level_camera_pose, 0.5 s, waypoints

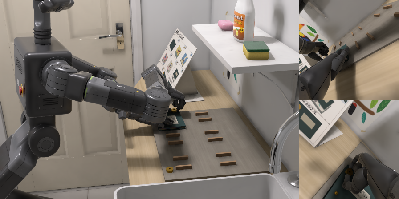R 85 756 1595, 0 100 -1, 94 1 34, 12, tips 19 27 107, 17 65 108, 7 44 63, -10 42 56, -22 42 51. L -26 792 1456, 21 98 5, -95 22 -23, 30, tips 56 -104 74, 26 -144 97, 4 -154 102, -18 -145 97, -40 -123 85. Base. Camera 1560, -1 40 92, 100 3 0
R521689649500600499594501534012t500500500i500500500m500500500r500500500l500500500 L494698614521598505405522477030t500500500i500500500m500500500r500500500l500500500 B500500500

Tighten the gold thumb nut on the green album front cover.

R522689649500600500528500596019t499495500i499505499m500499509r500499506l500498505 L493701614515599504404516477015t500500501m501525521r500501501
